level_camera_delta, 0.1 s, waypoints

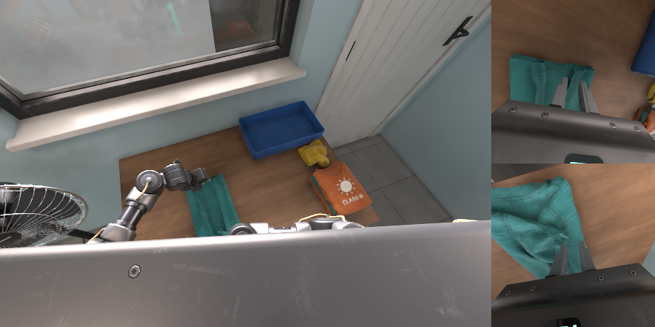R -125 777 58, -26 96 13, -92 -21 -34, 21. L -175 792 345, 29 90 33, 86 -39 32, 21. Base. Camera 854, 0 88 48, 100 0 0

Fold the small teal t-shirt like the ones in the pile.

R504488502500500499500 L499488500499500504500
